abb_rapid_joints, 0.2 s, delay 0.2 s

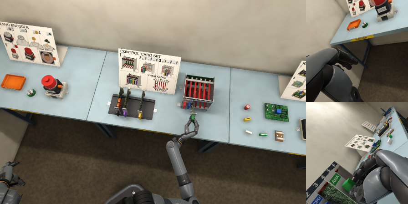R joints -40 39 25 111 131 66 7, 285 -729 108, 72 -69 5, -69 -72 7, 5, tips 17 35 123, 24 57 125, 6 56 124, -13 55 121. L joints 29 76 -19 130 59 -81 52, 546 262 232, 0 0 -100, -100 0 0, 96, tips 17 13 122, 29 -106 123, 6 -107 125, -18 -107 121. Torso joints 678. Base. Camera 104 -305 1368, 32 -21 -93, -55 -83 0
T_ROB_R: MoveAbsJ [-39.8,38.9,24.8,110.7,131.1,65.6,7.3], vmax, fine, tool0;
T_ROB_R: g_MoveTo 5.0;
T_ROB_R: Set_thumb [16.6,35.0,122.8];
T_ROB_R: Set_index [24.4,56.8,124.6];
T_ROB_R: Set_middle [5.6,56.1,124.2];
T_ROB_R: Set_ring [-13.3,54.9,121.0];
T_ROB_L: MoveAbsJ [29.5,76.3,-19.0,129.7,58.9,-80.8,52.4], vmax, fine, tool0;
T_ROB_L: g_MoveTo 96.0;
T_ROB_L: Set_thumb [16.9,12.6,122.0];
T_ROB_L: Set_index [29.1,-106.0,123.5];
T_ROB_L: Set_middle [5.6,-106.9,124.6];
T_ROB_L: Set_ring [-18.0,-107.0,121.0];
Set_torso [677.7];
Set_base [0.0,0.0,0.0];

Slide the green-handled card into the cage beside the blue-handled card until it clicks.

T_ROB_R: MoveAbsJ [-28.0,44.3,23.8,97.2,133.2,62.0,5.7], vmax, fine, tool0;
T_ROB_R: g_MoveTo 0.0;
T_ROB_R: Set_thumb [24.7,82.0,91.9];
T_ROB_R: Set_index [21.4,26.9,107.7];
T_ROB_R: Set_middle [5.6,40.2,115.4];
T_ROB_R: Set_ring [-12.3,47.1,118.0];
T_ROB_L: MoveAbsJ [29.4,76.4,-18.9,129.7,59.1,-80.9,52.3], vmax, fine, tool0;
Set_torso [676.8];
